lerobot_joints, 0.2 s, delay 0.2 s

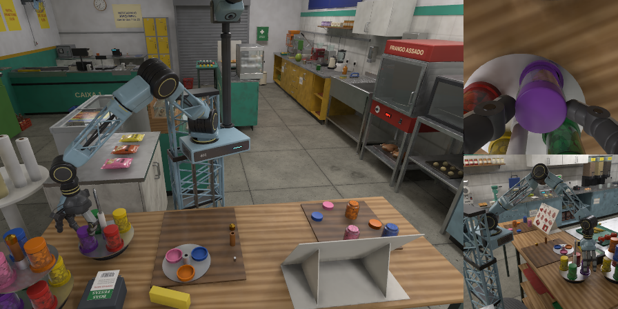R joints 41 49 -37 95 37 49 45, 350 -652 145, 0 0 -100, -74 -67 0, 48, tips 0 -37 176, 30 94 176, 0 34 177, -30 100 174. Torso joints 649. Base. Camera 1375 -521 899, -79 42 -45, 47 88 0
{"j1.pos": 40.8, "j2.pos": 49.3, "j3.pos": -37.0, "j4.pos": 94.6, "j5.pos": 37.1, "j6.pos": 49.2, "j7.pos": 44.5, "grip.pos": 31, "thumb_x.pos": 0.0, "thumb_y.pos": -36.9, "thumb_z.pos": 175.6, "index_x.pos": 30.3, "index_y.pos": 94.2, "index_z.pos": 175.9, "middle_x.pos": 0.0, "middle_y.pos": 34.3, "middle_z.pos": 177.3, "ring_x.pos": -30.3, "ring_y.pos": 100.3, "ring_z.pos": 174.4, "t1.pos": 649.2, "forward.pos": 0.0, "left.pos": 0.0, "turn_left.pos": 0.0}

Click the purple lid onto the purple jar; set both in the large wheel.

{"j1.pos": 41.0, "j2.pos": 49.1, "j3.pos": -36.4, "j4.pos": 94.5, "j5.pos": 36.6, "j6.pos": 49.1, "j7.pos": 42.9, "grip.pos": 23, "thumb_x.pos": 0.0, "thumb_y.pos": -37.8, "thumb_z.pos": 175.6, "index_x.pos": 30.3, "index_y.pos": 95.0, "index_z.pos": 176.0, "middle_x.pos": 0.0, "middle_y.pos": 33.4, "middle_z.pos": 177.3, "ring_x.pos": -30.3, "ring_y.pos": 100.0, "ring_z.pos": 174.6, "t1.pos": 649.0, "forward.pos": 0.0, "left.pos": 0.0, "turn_left.pos": 0.0}
